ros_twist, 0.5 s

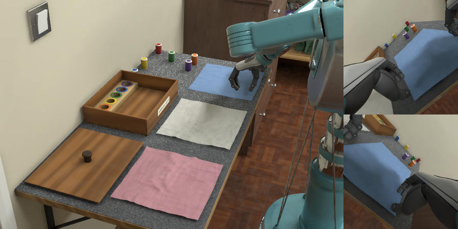R 371 -243 32, 0 0 -100, 100 1 0, 34, tips 15 23 124, 21 71 125, 4 72 125. L 374 -28 50, 0 0 -100, -100 0 0, 34, tips 15 -22 124, 21 -71 125, 4 -71 125. Base. Camera 101 1450 845, 30 -79 -53, -93 -36 1

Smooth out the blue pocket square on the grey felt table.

right_twist: {linear: {x: -0.001, y: -0.002, z: -0.009}, angular: {x: 0.00, y: 0.00, z: 0.00}}
right_gripper: {position: 0.034}
right_thumb: {thumb_x: 0.000, thumb_y: 0.000, thumb_z: 0.000}
right_index: {index_x: 0.000, index_y: 0.000, index_z: 0.000}
right_middle: {middle_x: 0.000, middle_y: 0.000, middle_z: 0.000}
left_twist: {linear: {x: -0.004, y: -0.031, z: -0.042}, angular: {x: 0.00, y: 0.00, z: 0.00}}
left_gripper: {position: 0.034}
left_thumb: {thumb_x: 0.000, thumb_y: 0.000, thumb_z: 0.000}
left_index: {index_x: 0.000, index_y: 0.000, index_z: 0.000}
left_middle: {middle_x: 0.000, middle_y: 0.000, middle_z: 0.000}
cmd_vel: {linear: {x: 0.000, y: 0.000}, angular: {z: 0.000}}
